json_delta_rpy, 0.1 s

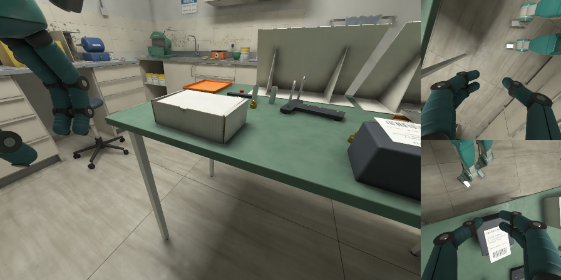R 317 -320 170, 0 39 -92, 61 73 30, 28, tips 0 -23 145, 12 22 146, -12 22 146. L 338 172 122, -1 0 -100, -100 -1 1, 39, tips 0 29 145, 12 -28 146, -12 -27 146. Base. Head 0 32. Camera 198 0 201, 85 0 -52, 0 -100 0

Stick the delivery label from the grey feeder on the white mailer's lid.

{"left": {"grip": 0.32}, "base": {"forward": -5.5, "left": -16.6, "turn_left": 1.4}}
